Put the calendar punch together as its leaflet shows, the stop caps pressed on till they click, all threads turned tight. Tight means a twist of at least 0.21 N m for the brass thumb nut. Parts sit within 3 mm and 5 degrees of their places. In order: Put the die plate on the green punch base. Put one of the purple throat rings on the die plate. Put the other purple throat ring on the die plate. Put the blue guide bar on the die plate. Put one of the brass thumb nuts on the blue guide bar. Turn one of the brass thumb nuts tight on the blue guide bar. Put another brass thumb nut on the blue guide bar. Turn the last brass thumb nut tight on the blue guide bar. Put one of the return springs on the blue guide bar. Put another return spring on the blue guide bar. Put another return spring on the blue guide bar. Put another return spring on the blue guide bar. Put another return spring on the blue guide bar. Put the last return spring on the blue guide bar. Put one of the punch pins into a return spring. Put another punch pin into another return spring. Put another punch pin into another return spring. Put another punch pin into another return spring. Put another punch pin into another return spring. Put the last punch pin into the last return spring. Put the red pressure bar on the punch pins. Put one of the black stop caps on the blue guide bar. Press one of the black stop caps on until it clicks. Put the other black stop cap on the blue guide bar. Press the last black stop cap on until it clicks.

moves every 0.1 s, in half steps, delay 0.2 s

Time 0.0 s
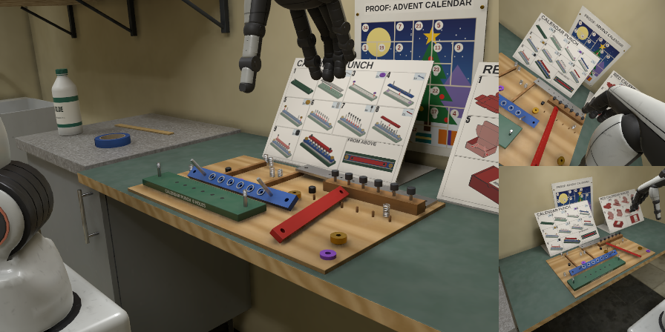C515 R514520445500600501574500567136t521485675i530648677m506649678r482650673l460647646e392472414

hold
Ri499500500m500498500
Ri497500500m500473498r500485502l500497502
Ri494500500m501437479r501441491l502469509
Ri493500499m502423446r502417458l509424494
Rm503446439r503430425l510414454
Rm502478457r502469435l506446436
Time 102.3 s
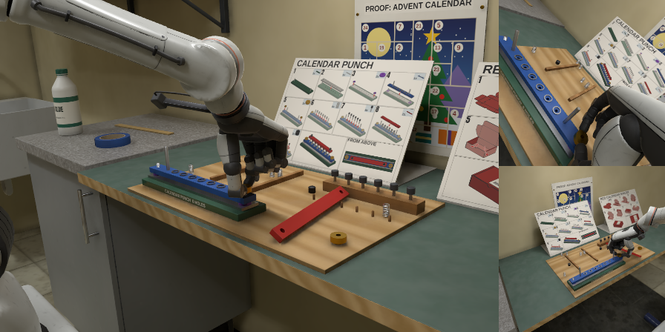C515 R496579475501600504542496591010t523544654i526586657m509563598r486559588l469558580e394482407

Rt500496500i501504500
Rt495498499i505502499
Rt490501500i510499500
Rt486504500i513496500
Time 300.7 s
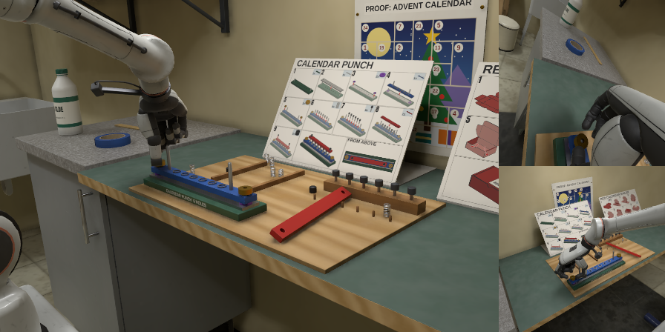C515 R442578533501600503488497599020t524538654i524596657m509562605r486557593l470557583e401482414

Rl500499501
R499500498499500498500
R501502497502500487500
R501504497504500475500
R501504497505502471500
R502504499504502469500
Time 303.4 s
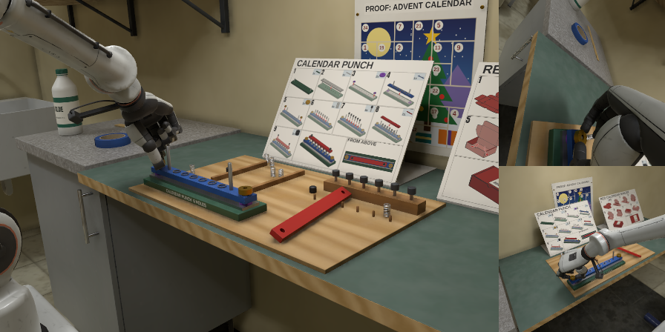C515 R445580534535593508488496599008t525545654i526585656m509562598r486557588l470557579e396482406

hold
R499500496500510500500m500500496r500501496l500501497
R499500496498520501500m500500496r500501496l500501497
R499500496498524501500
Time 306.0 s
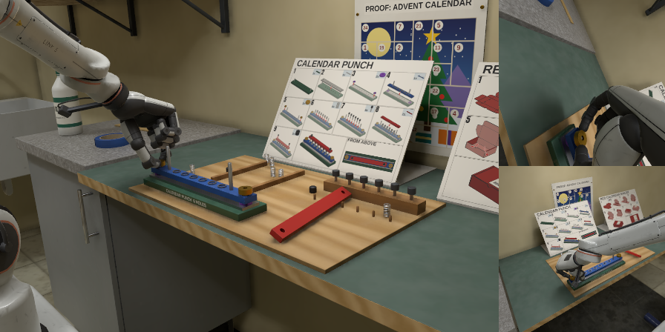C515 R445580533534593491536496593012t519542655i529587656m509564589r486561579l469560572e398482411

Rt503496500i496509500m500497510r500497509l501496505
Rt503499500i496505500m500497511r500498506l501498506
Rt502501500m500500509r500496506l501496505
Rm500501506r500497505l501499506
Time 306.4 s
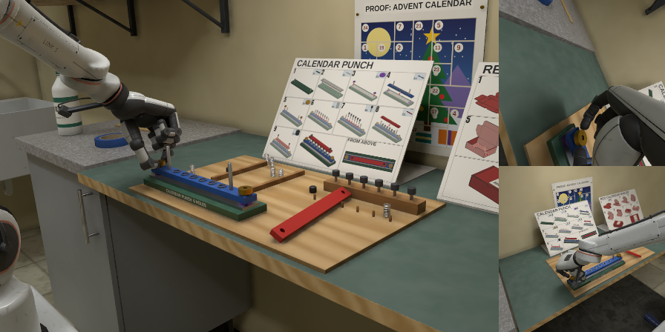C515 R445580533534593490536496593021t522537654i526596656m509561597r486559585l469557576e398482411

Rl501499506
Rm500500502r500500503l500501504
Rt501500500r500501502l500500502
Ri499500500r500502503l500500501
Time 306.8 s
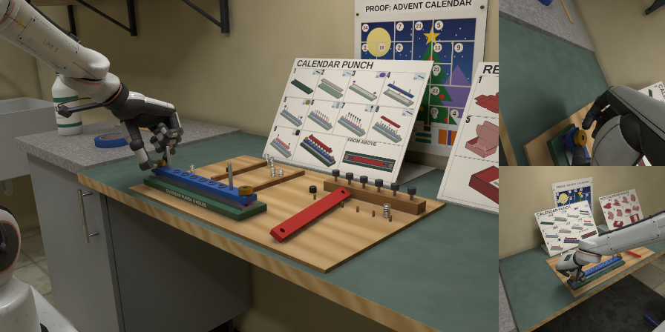C515 R445580533534593490536496593020t523537654i525596656m509562604r486555591l470555583e398482411

R499484498t501505500i500496500r500501502
R501464497501498502500
R507440502503494508500i500496500
R517422511505488515500t500500499i500499500
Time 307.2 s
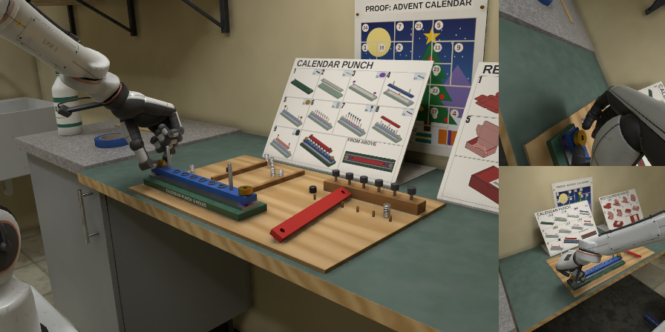C515 R445579533534593490536496593019t524538654i524595656m509561605r486557593l470555584e397482411

R530434526507482519500t500505498i501494498m500500497r500501497l501500497
R545464539507480521500t500498500i500500501m500501500r499500500l501500500
R554496547505480521500t500503500i501495499m500500499r500500499l500500499
R555516549507480521500t500499501i500502501m500500502r500500502l500500502
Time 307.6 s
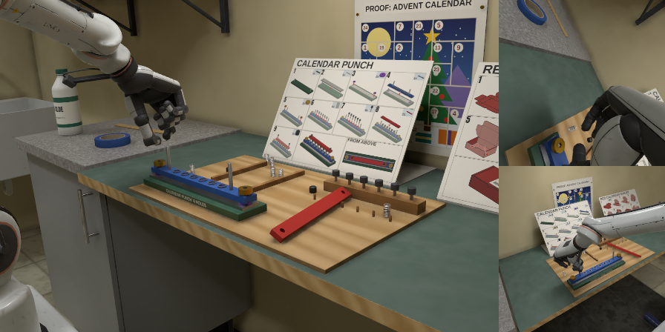C515 R449564537525597497526496596010t525544653i525589655m509561604r486557592l470556583e398482411

R551536544509482520500t500500501
R541560532510482522500i499502501
R525572519508484518500
R513564506506490513500
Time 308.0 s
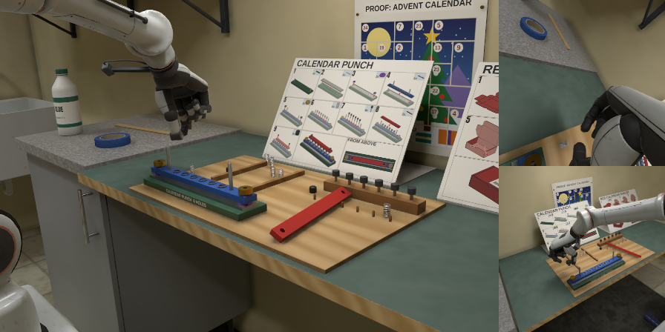C515 R458568547511599502514496599011t525543654i525590656m509561605r486557593l470555584e404483422

R504548499504494507500
R501522496
hold
R499498496
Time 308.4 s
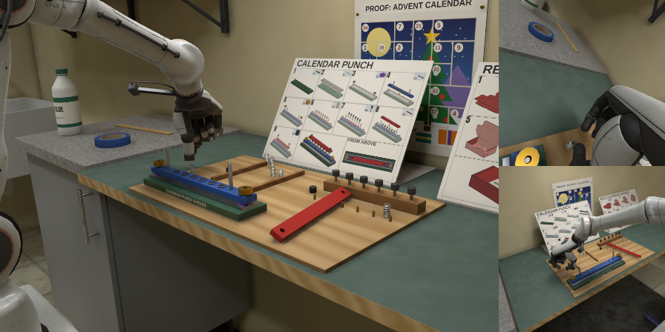C515 R461582550500600507505493600012t524543655i525590657m509561605r486557594l470556585e411486430

hold
R499504498
R497518499
R497530499
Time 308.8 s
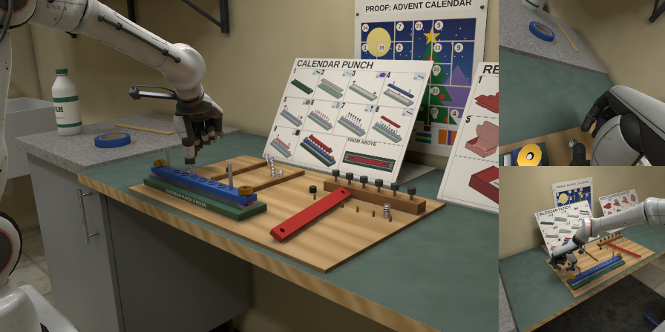C515 R461582550500600507505493600012t524543655i525590657m509561605r486557594l470556585e411486430

R497534499
R499526498
hold
R501500496
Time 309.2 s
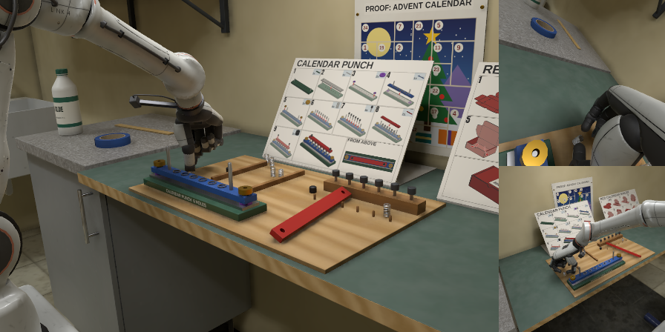C515 R461589550500600507505493600012t524543655i525590657m509561605r486557594l470556585e413486432

hold
R499498498
hold
hold
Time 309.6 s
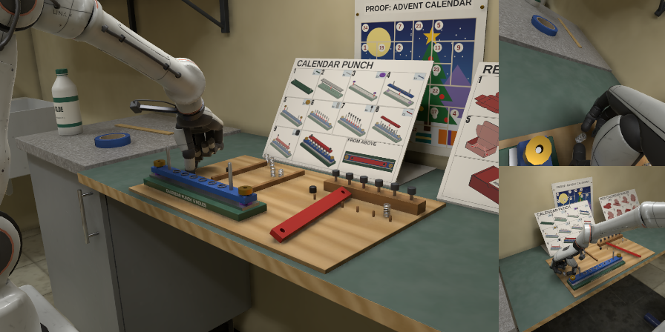C515 R461589550500600507505493600012t524543655i525590657m509561605r486557594l470556585e413486432

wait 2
R499498498t500505500i501495500
Rt500506500
Ri501495500
Ri500495500
Rt500502500i500495500
Rt500502500i500495500
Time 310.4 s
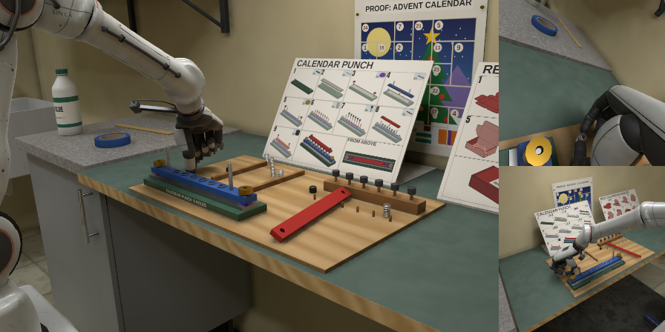C515 R461590550500600507505493600004t524548655i526586657m509561605r486557594l470556585e413486433

Rt500503500i501495500
Rt500504500i500498500
Rt500501499i500498499l500500499
R499498498t501503497i501496497m500500497r500500497l500500497
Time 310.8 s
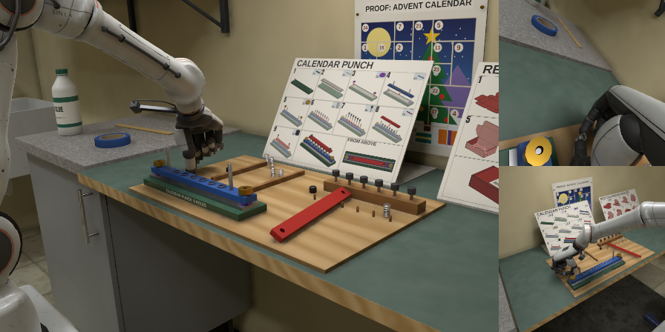C515 R461589550500600507505493600000t524550655i526580657m509561605r486557594l470556585e413486433

Rt501504497i501494496m500499495r500500496l501501496
Rr500500496
Rt500506498m500500495r500500496l501501496
Ri501495498m500500495r500500496
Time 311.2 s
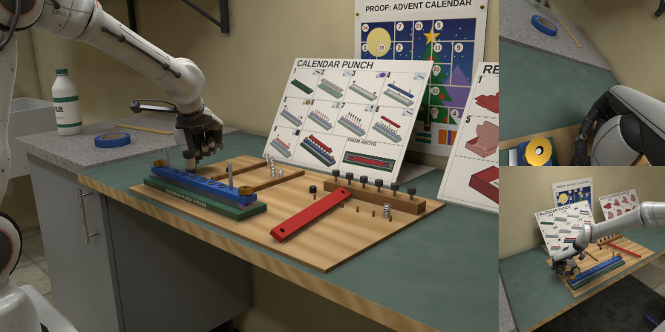C515 R461589550500600507505493600000t525551654i526580656m509561602r486557591l470556582e413486433

Rr500500496l501501497
Rt501505498m500500496r500501496l500501497
Rm500500496r500501496l500501497
R500490494
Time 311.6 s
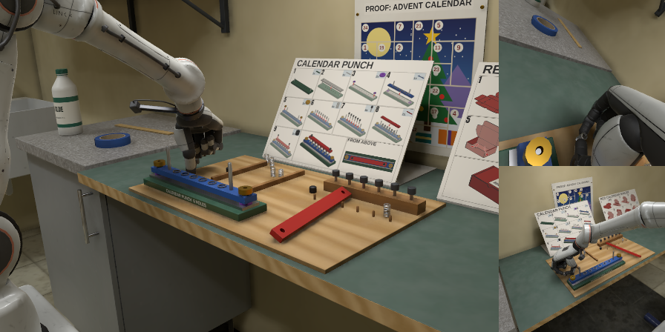C515 R461589550500600507505493600000t524551654i526580656m510561596r486557586l470557578e413486433

R505474484m500501497r499501496l500501497
R513460464
R521458438m500502498r499502498l500501498
R529460418
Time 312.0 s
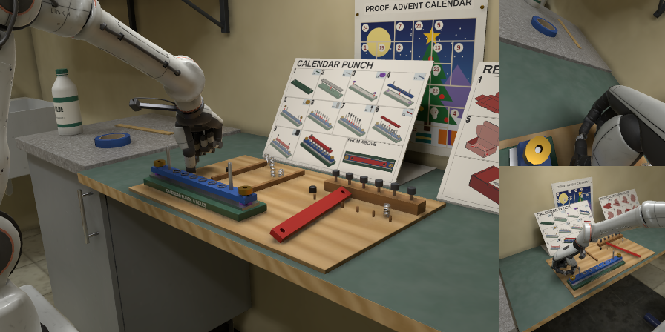C515 R461587549501600507505493600000t525551654i526580656m510561592r486558582l469558574e412486431

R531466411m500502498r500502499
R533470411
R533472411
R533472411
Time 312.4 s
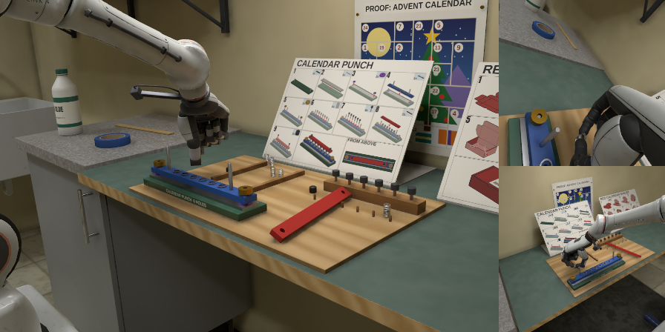C515 R467579533501600508505492600000t525551654i526580656m510563590r486560580l469559573e407483420

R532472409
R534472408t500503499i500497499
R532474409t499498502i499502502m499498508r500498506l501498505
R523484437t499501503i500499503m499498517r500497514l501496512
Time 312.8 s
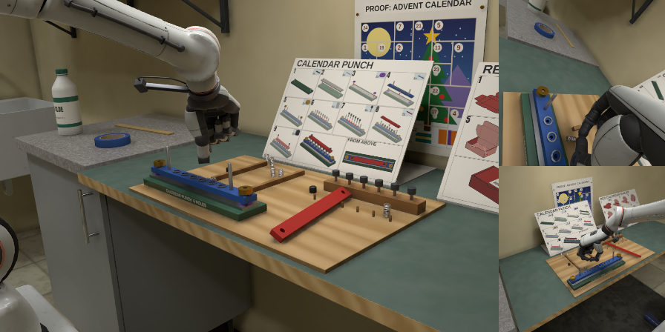C515 R474573514501600509505491599000t525555652i527575654m510564589r486561580l469559572e401482412

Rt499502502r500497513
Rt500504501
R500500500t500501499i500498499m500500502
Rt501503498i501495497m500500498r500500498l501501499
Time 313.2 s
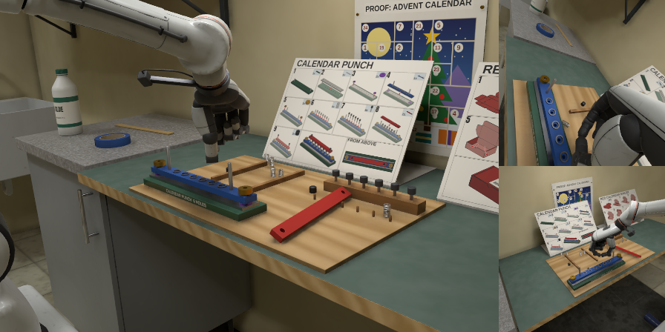C515 R479569501501600509505491599000t524556655i527575657m509561603r486557592l470555583e398482409

R498498505499496503500t500502498i500497498m500500498
R496498518499488509500t500496499i499505499m500500499r500500499
R495502527496482514500t500488502i498514500m500500502r500500501l500499501
R495512529493478517500t500487501i498516500r500500502
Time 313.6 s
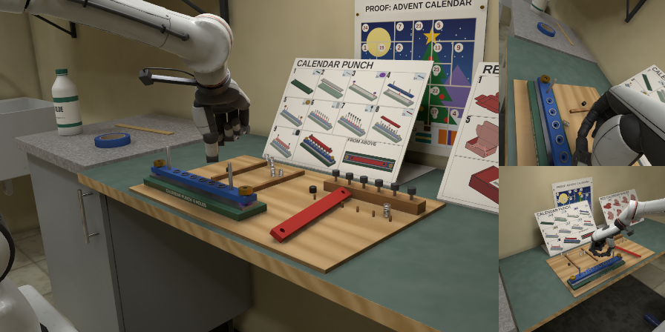C515 R478569502499600507503493600000t524557654i527574657m509562604r486557592l470556583e401482411

R495518529493476522500
R497518528493474522500
R498516524495474521500i500501500
R498516524495476521500
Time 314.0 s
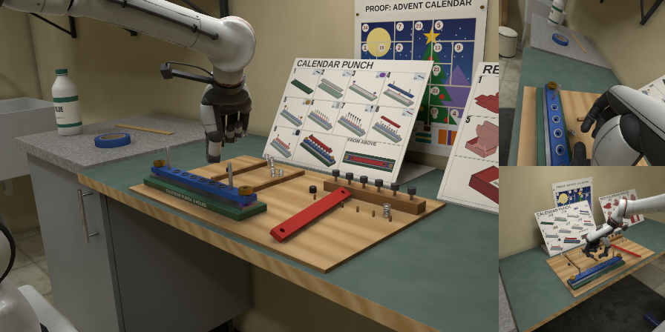C515 R476572508484599500486497599011t524544655i525590656m509562605r486557594l470555584e416485421

R496518525495476521500
R496520525495476521500
R495522523493476522500
R495526523492476520500
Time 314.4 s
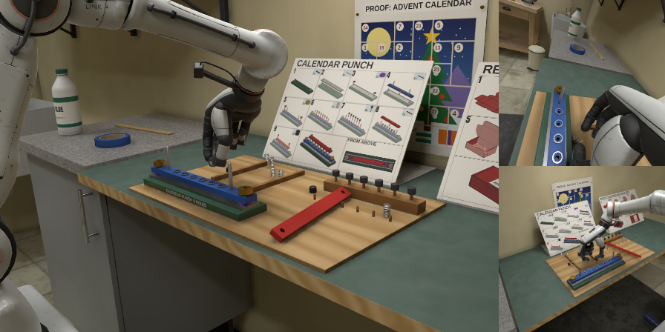C515 R475576514471595491467498594012t524543655i525591656m509562606r486557594l470555584e430492433

R495530521494476519500
R495534516495480516500
R499528509498488511500
R499514503
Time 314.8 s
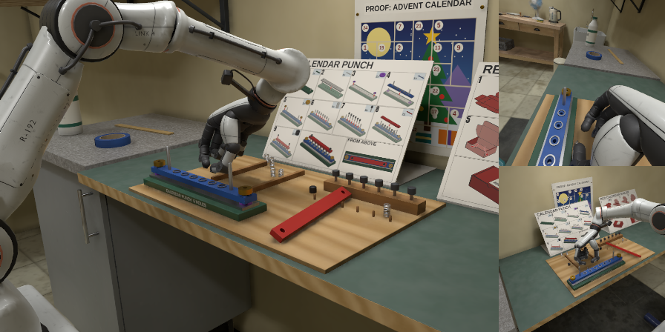C515 R474582518460589480450497587012t524543655i525591656m509562606r486557594l470555584e442503444

hold
hold
hold
R501510497
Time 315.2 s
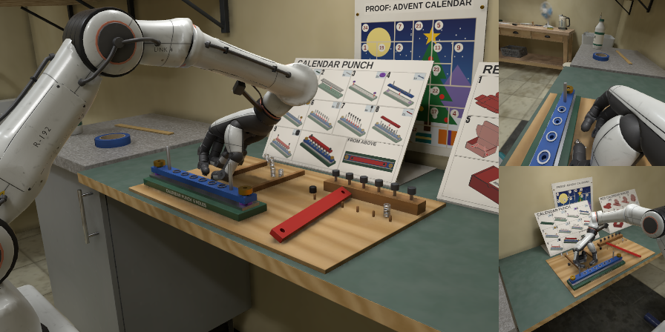C515 R473585519457588477447496585012t524543655i525591656m509562606r486557594l470555584e444505446

R501522497
R499528498
R499524498
R497514497
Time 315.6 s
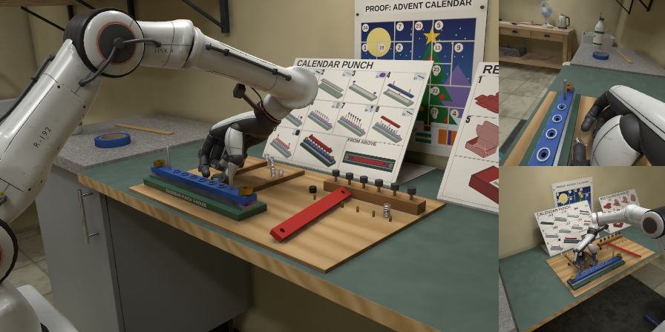C515 R474587519457588478447496585012t524543655i525591656m509562606r486557594l470555584e445505446

hold
R499502498
hold
Rt500503500i500497500
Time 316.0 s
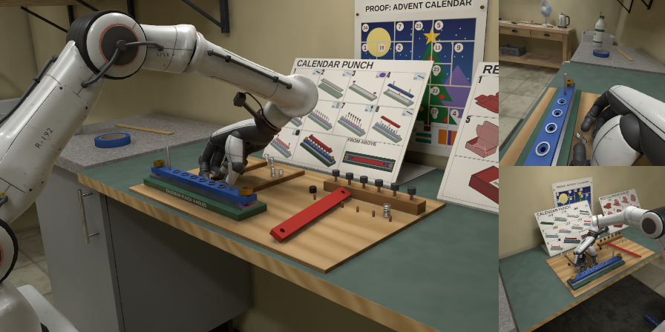C515 R473590519457588478448496585012t524543655i525591656m509562606r486557594l470555584e445506446

Rt499505500i500495500
hold
R497500499t499504500i500495500
Ri501495500
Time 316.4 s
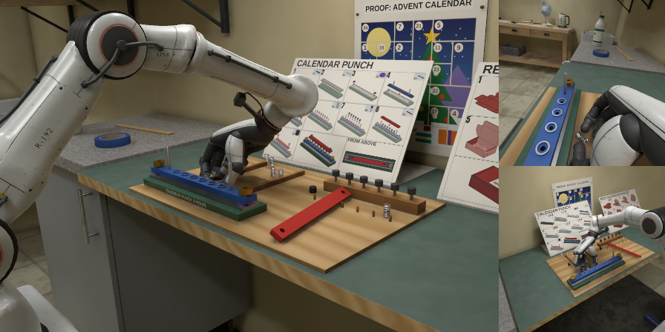C515 R474591519458588478448496585007t525546655i525587657m509562605r486557594l470555584e445506446

Rt500503500i501495500
Rt500503500i501495500
Rt499504500i500495500
Rt499504500i500495500
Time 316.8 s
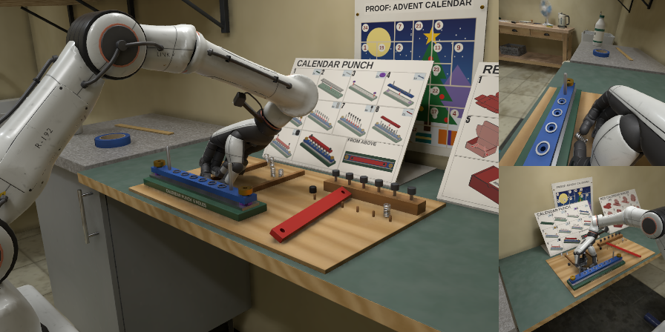C515 R474591519458588478448496585002t525548655i526582657m509562605r486557594l470555584e445506446

Rt499500500i500499500
Rt500502498i501497498m500500499r500500499
Rt500504497i501495496m500500496r500500496l500501497
Rt501507497i501494496m500499495l501501496
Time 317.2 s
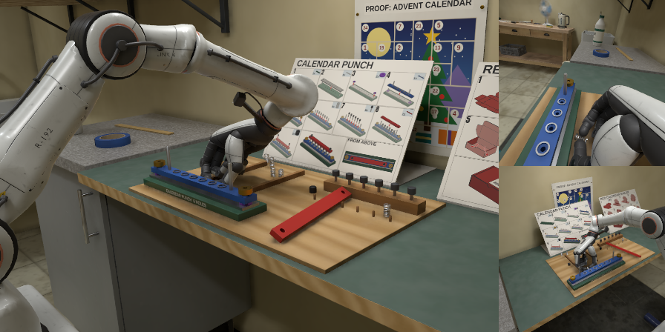C515 R474591519458588478448496585000t525549655i526579657m509562605r486557594l470555584e445506446

Rt500505498i500496498m500500495r500500496
Rt500503499i500497499m500500495r500500496l501501496
Ri500498500m500500496r500500496
Ri500497499m500500496r500501496l500501497
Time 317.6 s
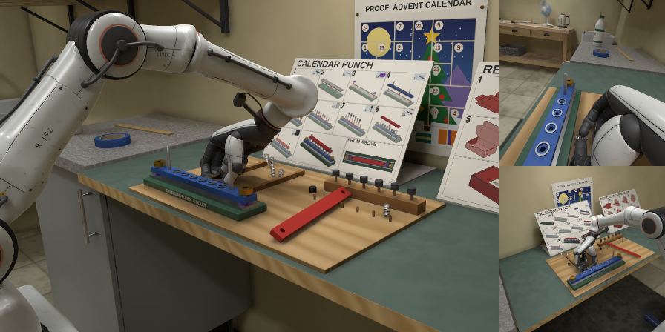C515 R473591519457588478448496585000t525551654i526578656m509562599r486557589l470556580e445506446

R499496498m500500496r500501496l500501497
R499478503m500501497
R498458507501500496500i501496499r499502498
R495456516505504484500i500497499m500501499
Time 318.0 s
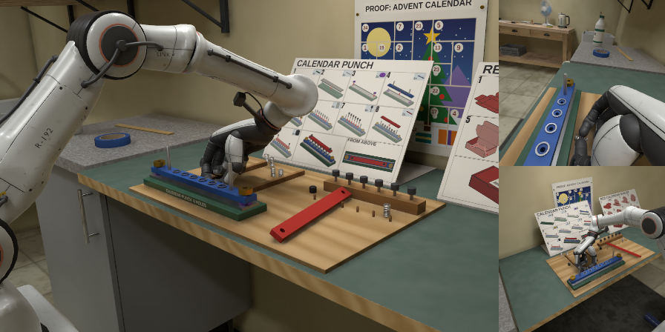C515 R474589519457588478448496585000t525551654i526578656m509562594r486558584l470558576e445506446

R491468524509508471500
R489478525512510466500
R489486523512510466500t501504499i501496498r500501499
R490490520512510466500m500501498r500502498l500501498
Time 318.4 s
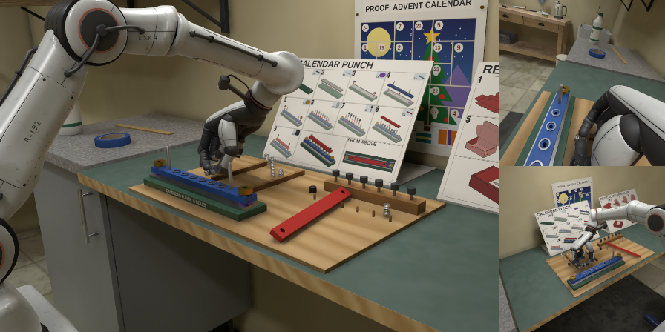C515 R473582524473595484452501587000t525551654i526578657m509563593r486559583l470558575e436498442

R492492520514510466500t501505498i501495497r500501497
R489492518513510464500t501506498i501494497m500501497r500501497l500501498
R489496517513510464500
R491496516513510464500
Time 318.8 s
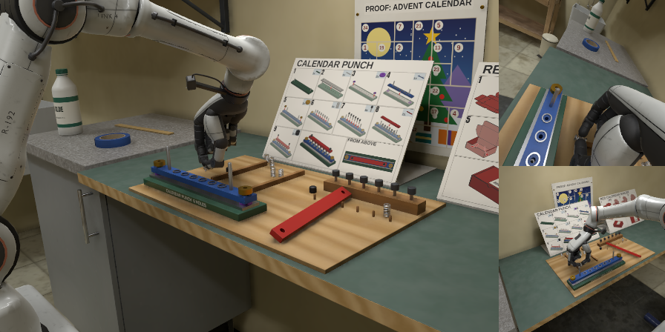C515 R473581529493599492458504591000t525551654i526578657m509564591r486560581l469559574e426492437

R491498516514510466500t501507497i501493497r499501499
R489498517514510466500
R489500517513510464500
R491500518513510464500
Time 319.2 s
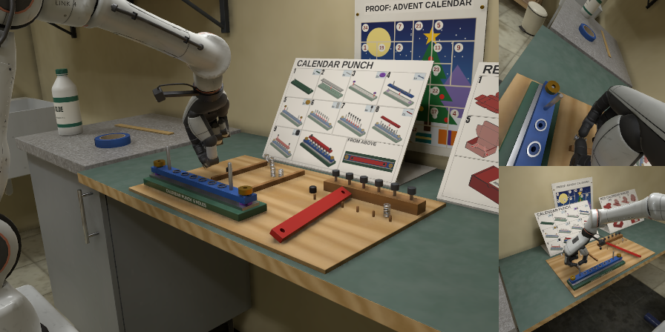C515 R472581534518598500467506594000t525551654i526577657m509564589r486561580l469559573e414486429

R491502518514510466500
R491502516512508466500
R492502513510508469500
R494500513509506476500
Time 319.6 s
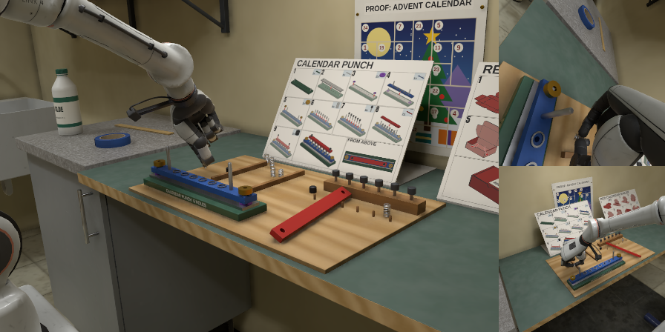C515 R471581538543590506476505597000t525551654i526577657m509564589r485561579l469559573e406483422

R494500508507504483500
R496500506504502488500
R497502503503502490500l500500499
R499500504504502492500t500505498i501494497
